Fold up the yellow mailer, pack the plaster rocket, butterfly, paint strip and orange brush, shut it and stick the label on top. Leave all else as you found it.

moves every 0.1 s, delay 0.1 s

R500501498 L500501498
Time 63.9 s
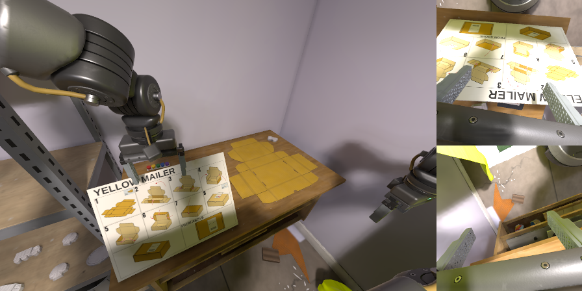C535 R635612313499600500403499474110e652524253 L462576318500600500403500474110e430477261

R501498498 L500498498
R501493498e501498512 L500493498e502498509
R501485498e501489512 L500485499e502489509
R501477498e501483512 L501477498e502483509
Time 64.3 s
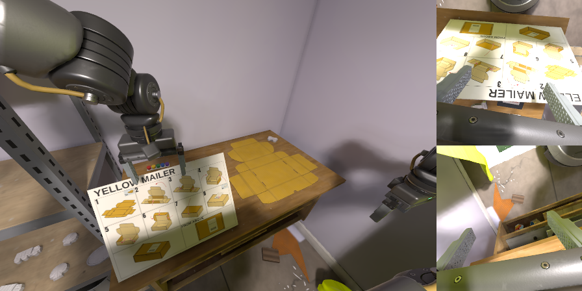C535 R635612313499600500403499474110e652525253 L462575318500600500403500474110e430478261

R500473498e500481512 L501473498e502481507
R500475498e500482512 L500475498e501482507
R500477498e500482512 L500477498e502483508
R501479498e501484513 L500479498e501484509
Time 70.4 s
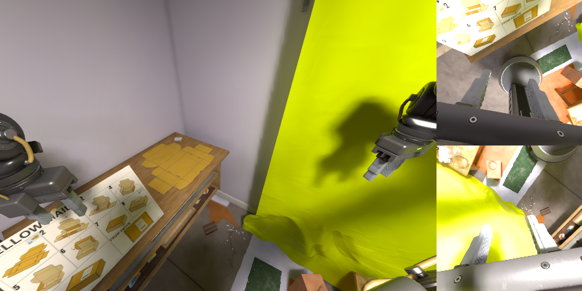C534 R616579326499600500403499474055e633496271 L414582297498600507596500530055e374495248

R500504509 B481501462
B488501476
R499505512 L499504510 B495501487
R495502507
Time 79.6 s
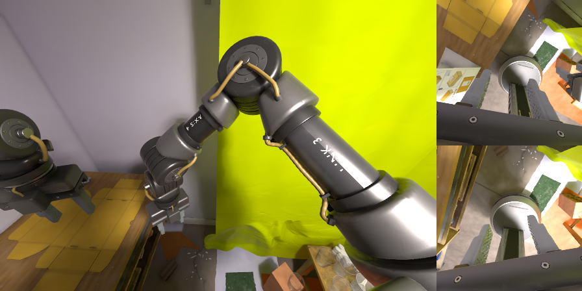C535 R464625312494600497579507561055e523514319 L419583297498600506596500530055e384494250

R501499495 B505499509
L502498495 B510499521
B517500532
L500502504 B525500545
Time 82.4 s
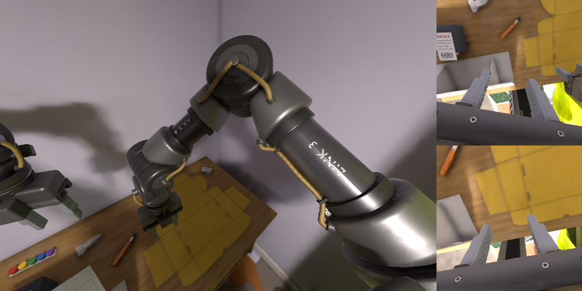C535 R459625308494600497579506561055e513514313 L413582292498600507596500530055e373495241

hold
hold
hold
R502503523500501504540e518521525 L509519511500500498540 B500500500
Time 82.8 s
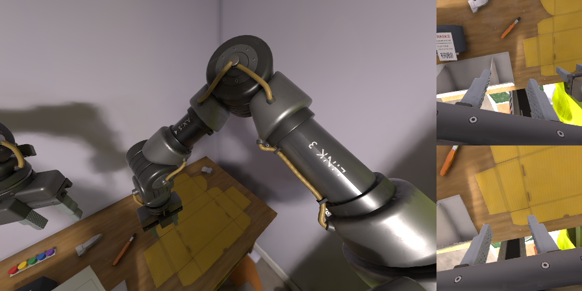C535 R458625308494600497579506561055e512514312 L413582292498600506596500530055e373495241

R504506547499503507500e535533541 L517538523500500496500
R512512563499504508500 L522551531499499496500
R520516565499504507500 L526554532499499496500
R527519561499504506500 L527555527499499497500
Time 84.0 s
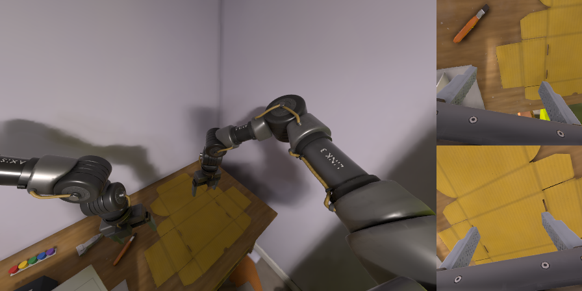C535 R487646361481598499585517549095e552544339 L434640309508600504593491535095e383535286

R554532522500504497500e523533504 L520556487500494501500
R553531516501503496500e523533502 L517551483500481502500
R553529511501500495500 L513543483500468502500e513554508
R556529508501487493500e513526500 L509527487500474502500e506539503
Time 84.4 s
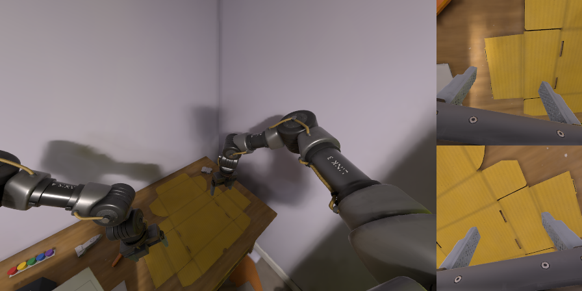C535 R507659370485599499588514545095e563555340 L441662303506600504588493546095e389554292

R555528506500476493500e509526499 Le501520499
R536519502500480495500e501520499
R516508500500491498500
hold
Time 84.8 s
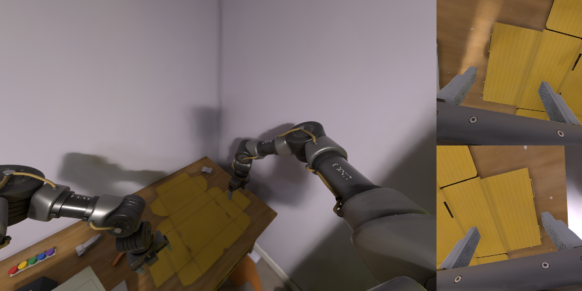C535 R527669374494600497577507564095e571563340 L443669301504600505576494565095e390565293

hold
hold
R499511497 L500512499
R498522497 L500523500501500500500
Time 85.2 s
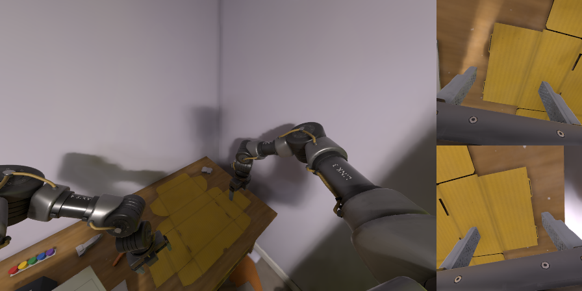C535 R528669374494600497576506565095e572563340 L443669301504600505576494565095e391565294

R498525497 L500525499
R498517498 L499517499
R500509498 L500509499
R501506497500499500500
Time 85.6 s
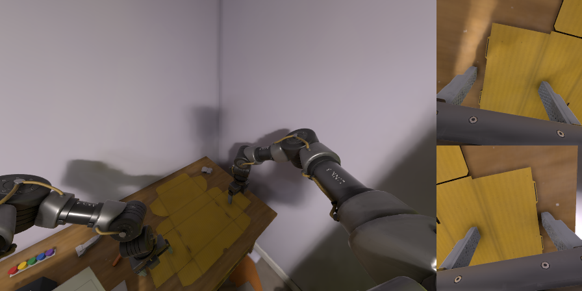C535 R527677374494600497576506565094e569568340 L443677301504600505576494565095e391571293

hold
hold
hold
R500502497 L501503499
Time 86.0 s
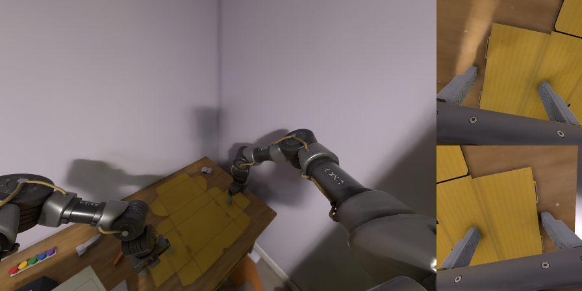C535 R526677374495600499575504565094e567569340 L442677302502600505576495565094e392571294

R499500496 L502501500
R497500495 L504501502
R495500493 L505501503
R494500492 L507501505
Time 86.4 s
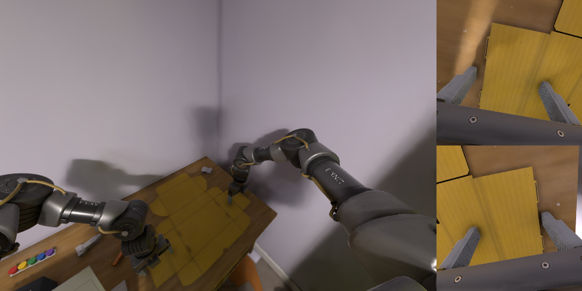C535 R526677373495600498575505565095e568568340 L443677302502600504576495565096e392571293

R496500493500501501500 L506501506
R500500491500504500500 L500501510501504499500
R502501486500508501500 L491501515501507499500
R502501482499510501500 L486500518502510498500
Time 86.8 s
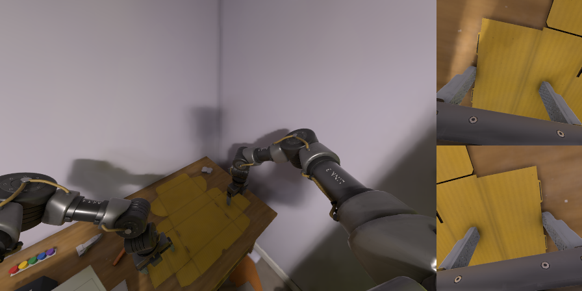C535 R525676371495600498577505564096e569568340 L443677303502600504577496564097e393571294

R501501480499510501500 L485500518502510498500e490494495
R499500480499510501500 L485500518502511498500e494493497
R499501481499510501500 L485500520502511498500e494494497
R498501482499510501500 L486501521501511498500e491503494
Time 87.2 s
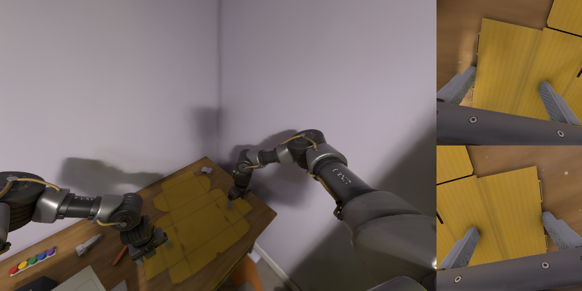C535 R527676366495600500585505552096e574569340 L436677310503600504585495553097e389568293

R499501483499509501500 L488500519501510499500e492508494
R503499489499506501500 L488499510502507499500
R509498498499502501460 L489498500502503498460
R513497503499500502460 L488497494502501498460
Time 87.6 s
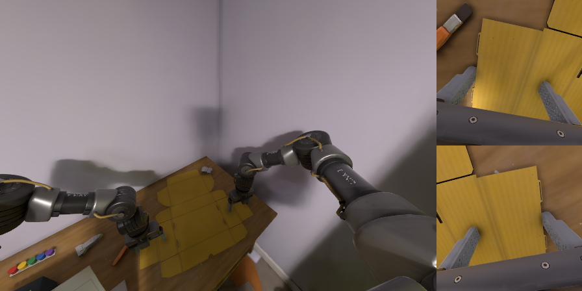C535 R528676360495600500591505541095e578569338 L431676316504600503591495541095e385568289

R514497504499500502500 L488498493502500498500
R513498504499500502500 L489498493501500498500
R512498504499500502500 L490498494501500498500
R508499502 L494499495
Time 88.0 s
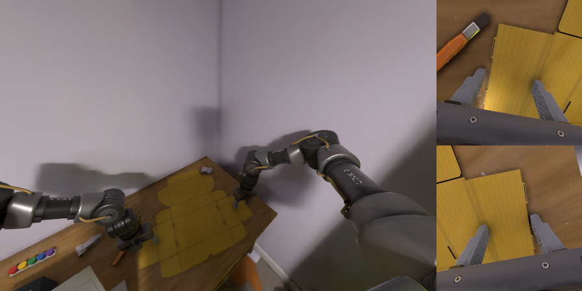C535 R532675362492600499591508541056e583568338 L425675314507600505591492541064e379567285

hold
hold
hold
hold
hold
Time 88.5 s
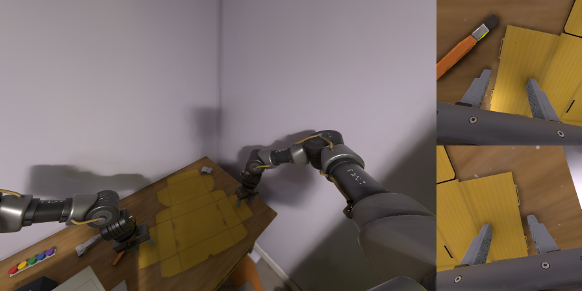C535 R534675363491600498591509541055e585568337 L424675313508600506591490541055e376567283

R500500497 L500500500
R500500496
hold
L501501499
hold
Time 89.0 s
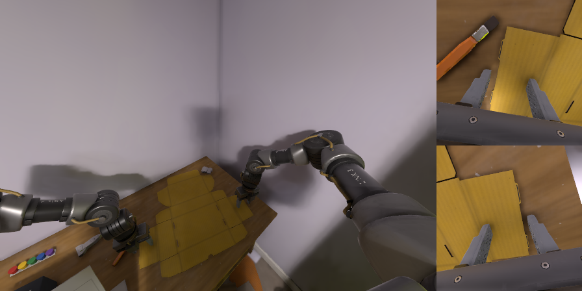C535 R534675362491600498591509541055e585568337 L424675313508600506591490541055e376567283

hold
R499505498 L501504498
R498509498499501501500 L502507498499500499500
R496508497 L505506500
R494503496 L508502502500500500500
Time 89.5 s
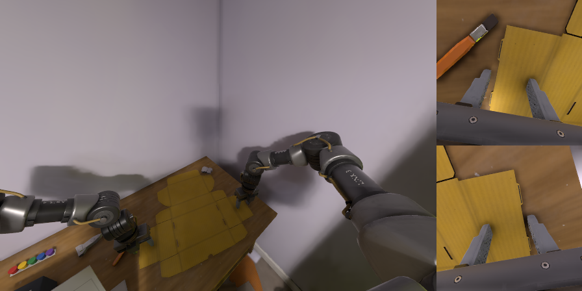C535 R533676362490600497591510540055e585569338 L424676313508600505591490541056e377568283

R491503495 L511502503
R491502495 L510502504
R492501495 L507501503
R493499496 L506499502
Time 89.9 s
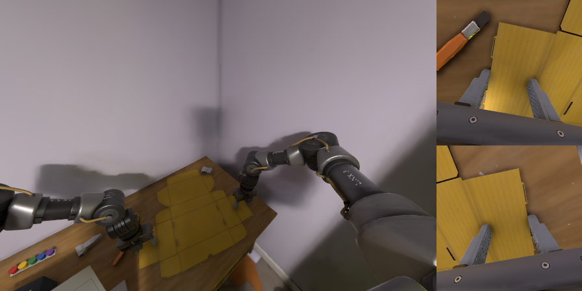C535 R532676362492600498591508540057e582570338 L426677314507600504591492541058e379569285

R494497496 L506497502
R494495496 L507494502
R494493495 L507492502
R494492495 L508491502
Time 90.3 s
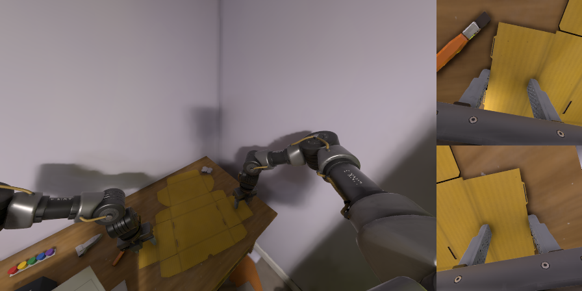C535 R532675361492600498591508540057e583569338 L426675314506600504591492541058e379568285

R493491495 L508490503
R492491495 L509490503
R491491494 L510490504
R491491494 L510490504
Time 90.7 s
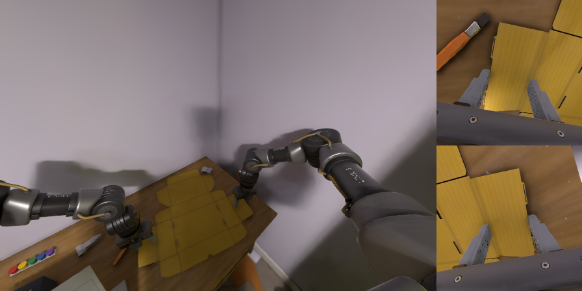C535 R531672361492600498591508540058e583567338 L427672314506600504591493541058e379566286

R490491494 L511489504
R489491493 L513489505
R487490493 L514489505
R485489492 L516488506
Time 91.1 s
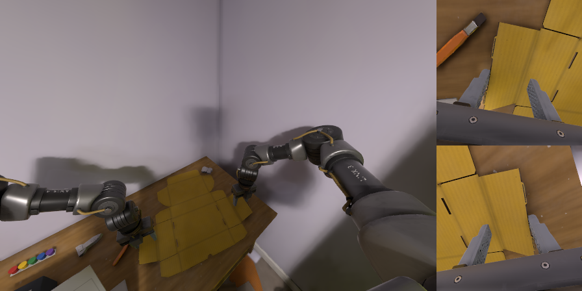C535 R529667361492600499591507540057e583564339 L428667315506600504591493541058e380563287

R482488490 L519488507e512493509
R479489489 L522488509
R476493488 L526492511
R474497487e475501505 L528496512
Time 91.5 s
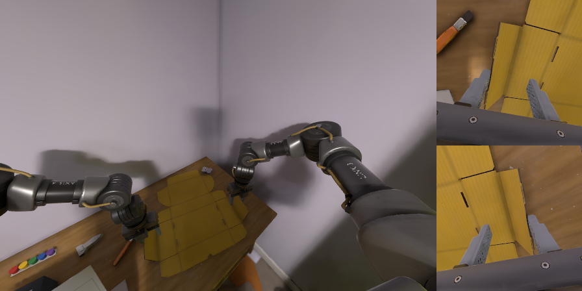C535 R522661358492600498591508540056e579561340 L436661319507600505591492541057e385558291

R470504485 L531503513
R474509487 L527509511
R496510497 L503510500
R523508509 L475508488
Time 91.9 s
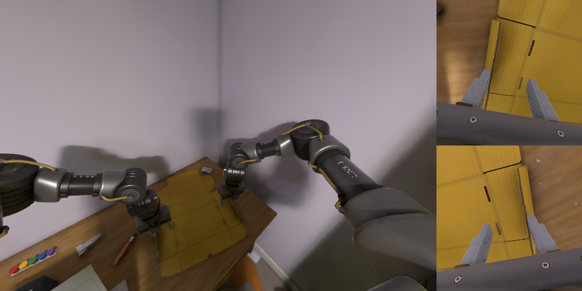C535 R513661354491600498591509541053e572561341 L444660323508600505591491540054e392559295

R540508516500500501500 L457508480
R540509516 L459508481e465501477
R529496509 L480493492500495498500
R519481499500500500512 L505477505500489498500
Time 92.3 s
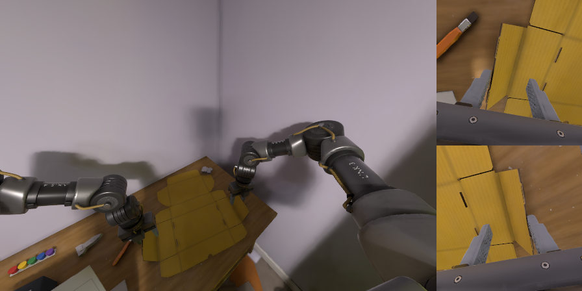C535 R527662359491600498591509541055e582560338 L430662316508600505591491541055e381558287

R508482477 L532479520500480496500
R500494458500500499519e500497501 L548492528498471495473
R495503449499500499500 L549503530496463493500
R493506450499500498508 L544507526495458491460
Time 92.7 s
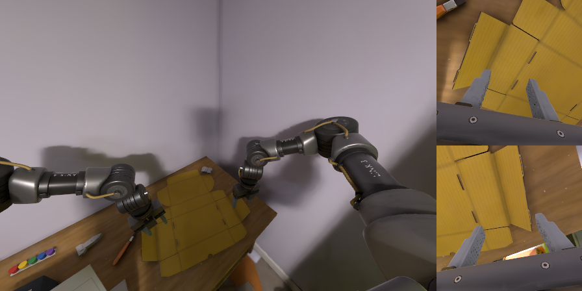C535 R528656349491600498591509541077e588557338 L443655325512599506572487568055e385556291

R493513452 L539509522495455490460
R491519458 L539509520495455490460
R492533471500500499500 L543512522494459491500
R493541486e480530502 L547514525494464493500e543525515
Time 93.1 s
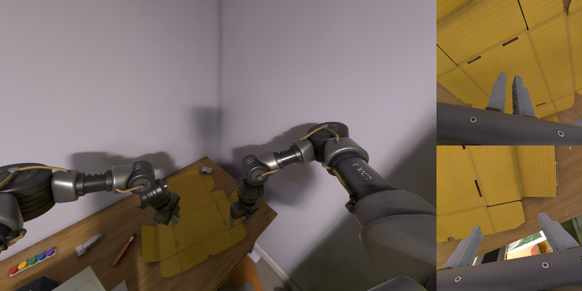C535 R526662331493600497591508541085e585561338 L459659335521597509518487598004e396566296

R497532496 L550516527494467493500e549525515
R500515500 L549518527494468493500e549525511
L539526521495473494500
L527532513497481496500
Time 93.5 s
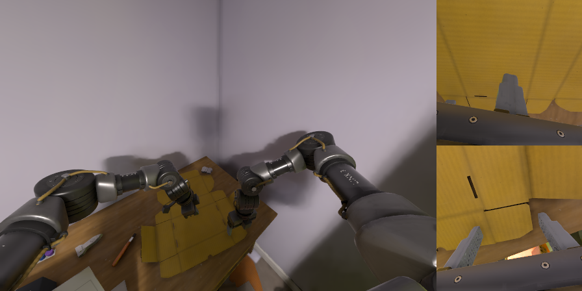C535 R524672329493600497591507541085e580569338 L480667346526596510468499595000e416578301

R499499497 L514529505499490498500
R499500498 L504521501
L499516499501499500500
L499513498
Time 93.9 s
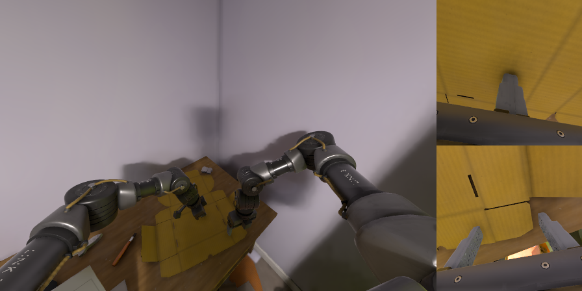C535 R524672330493600497591507541085e580569338 L484676349527596512459500591000e422585301

L499512498
hold
hold
hold
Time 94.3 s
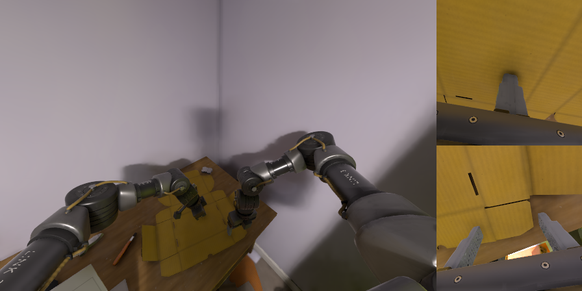C535 R524672330493600498591507541085e580570339 L484676350527595513459499591000e422586302

hold
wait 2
R500502503
hold
hold
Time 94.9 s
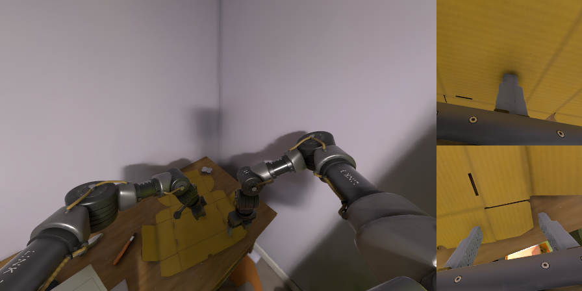C535 R524672330493600498591507541085e580570339 L484676350527595513459500591000e422586302

hold
R500506501
R500511501
R500514500
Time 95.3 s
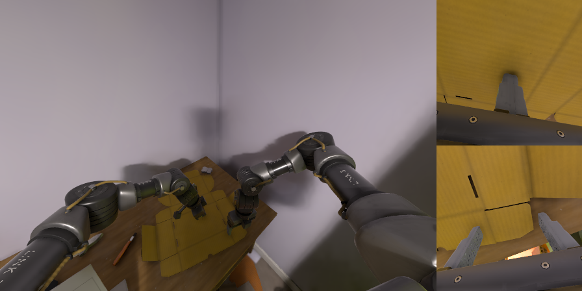C535 R524673331493600497591507541085e580570339 L484676350527595513459500591000e422586302

R500512500
R497508499
R494504498
R491503497
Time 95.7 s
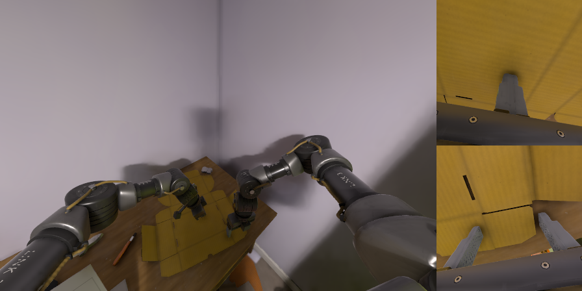C535 R523677330494600498591507541086e579573339 L484676350527595513459500591000e422586302

R491502497
R493501498
R494499498
R495497499
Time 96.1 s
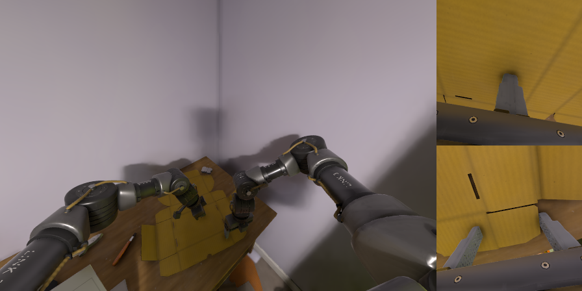C535 R521677329495600498591506541087e576573339 L483676350527595513459500591000e422585302

R495495499
R495494499 L501512497
R495493499
R494492499
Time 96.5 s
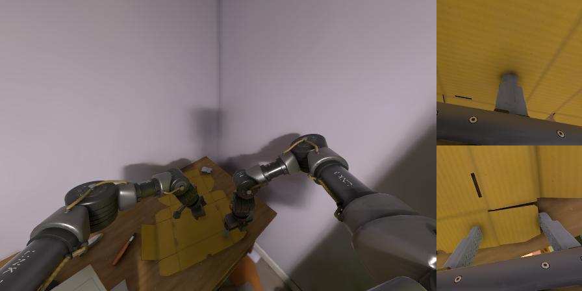C535 R521674329495600498591506540087e576572339 L483676350527595513459499591000e422585302

R494491499
R493490498
R491489498499500502500
R490488497498500503500
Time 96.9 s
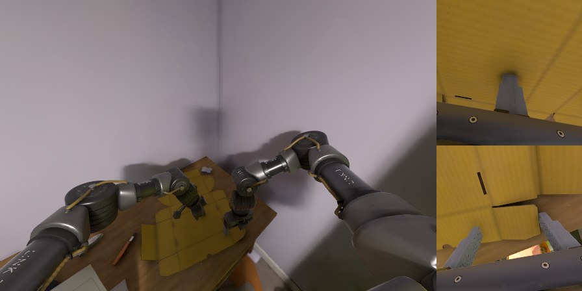C535 R520670329495600498591506540087e575570340 L483676350527595513459499591000e422585302

R489488496498499505500
R487487495497499507500
R484487494497500508500
R480487493496500510500
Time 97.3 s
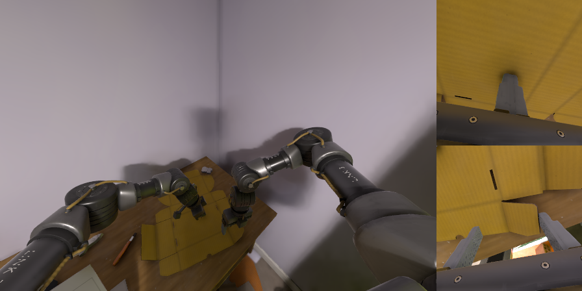C535 R516663327489599496591512540087e577566340 L483676350527595513459499591000e422585302

R476488491495500511500
R472495490496502508500e494502501
R469504489497505504500
R466513489497507501500
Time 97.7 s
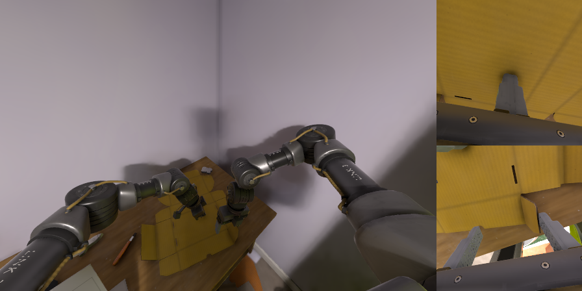C535 R509658325483598493591518538086e576564341 L483676350526596513459499591000e421586302

R466520489497508501500
R471529491497509501500
R481526496498512501500
R505508511497524500500
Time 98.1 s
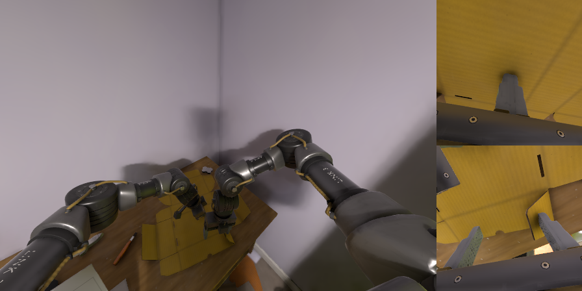C535 R498665321485599493595516526085e563568340 L484676350527595513459499591000e423585302

R527495524494538499500
R539493528494546498500e547497498 L500512497
R539498523495547498500e541500496
R537504518496547498500e535502495
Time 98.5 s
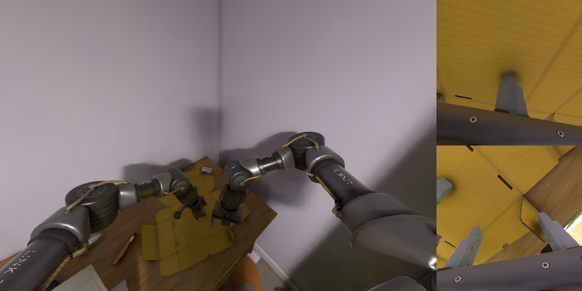C535 R508664329484599494596514474085e572570340 L483676350527595513459499591000e422586302

R536506514496548498500
R533508503497546499500
R528509493497541500500
R510510485498529500500
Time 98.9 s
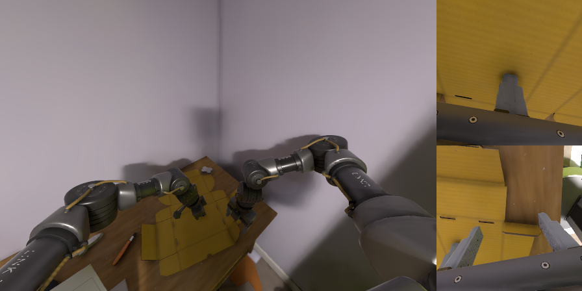C535 R522665332484599500560510420085e588571337 L484676350527595513459499591000e422585302

R491509485499517500500
R484506494500507500500
R489502505
R494499511
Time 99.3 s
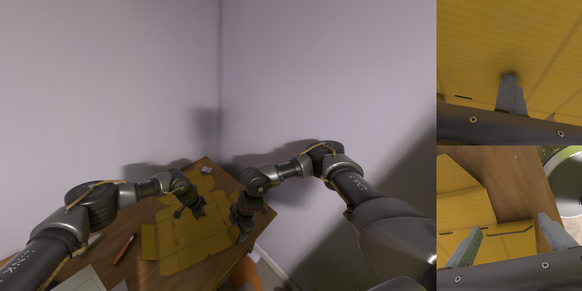C535 R520667329484599503540509409085e588576336 L484676350527595513459499591000e423585302

R496496511
R495491513
R493488516
R491487521
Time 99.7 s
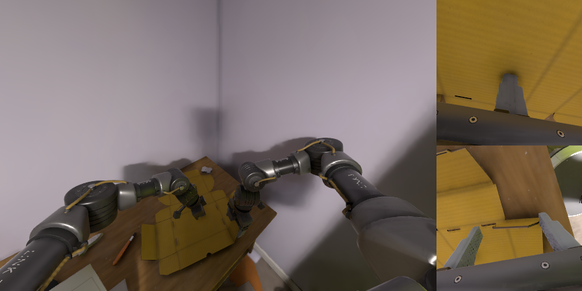C535 R518664332484599502541508409087e585574338 L483676350527595513459499591000e422585302

R490488524e490487504
R489490527
R488494528
R488498529
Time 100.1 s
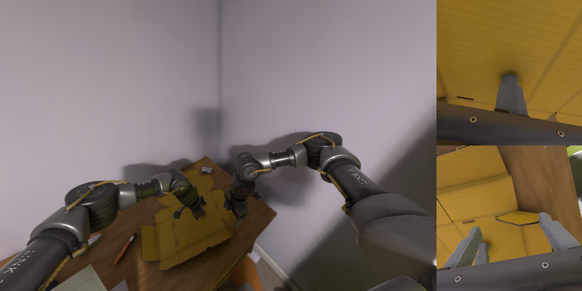C535 R514659340485599501541507409087e583569339 L483676351527595514458499591000e422586302

R488502528
R489505525
R492507521
R494510516
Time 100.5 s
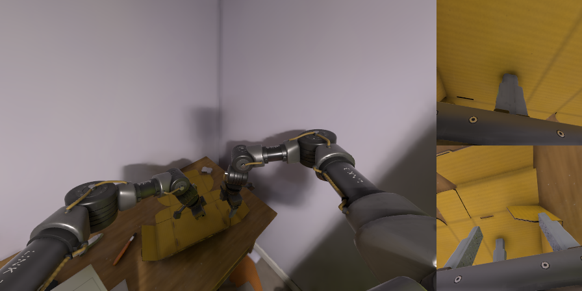C535 R510659351484599501541508409086e578568340 L483676350527595514458499591000e422586302

R497511512
R499510506
hold
hold
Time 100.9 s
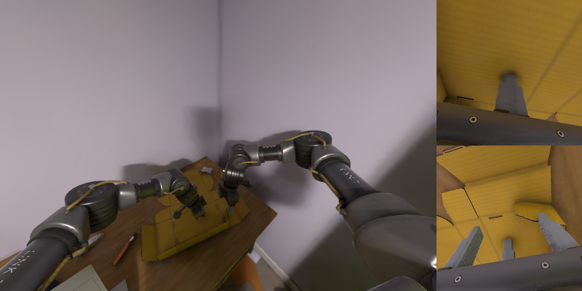C535 R508660354484599502540508409085e576569340 L484676350527595514458499591000e422586302

hold
L503492493499501501540
L506473488498501500540
L512459483498501499540
L516460474497500499540e498478505
